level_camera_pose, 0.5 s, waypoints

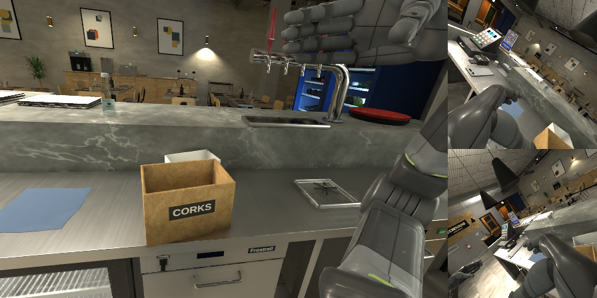R 108 -46 234, -84 29 -45, -50 -15 85, 96, tips 15 -12 123, 21 106 124, 4 106 125, -13 107 122, -28 104 102. L -317 25 74, 37 31 87, 92 3 -40, 96, tips 15 12 123, 21 -106 124, 4 -106 125, -13 -107 122, -28 -104 102. Camera 1353, 3 37 93, 100 -8 0
R527488309416529455450485585096t500500500i500500500m500500500r500500500l500500500 L421506269537531587592503460096t500500500i500500500m500500500r500500500l500500500

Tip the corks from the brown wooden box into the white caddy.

R526482309416529455449486585096 L420500269537531587592502460096
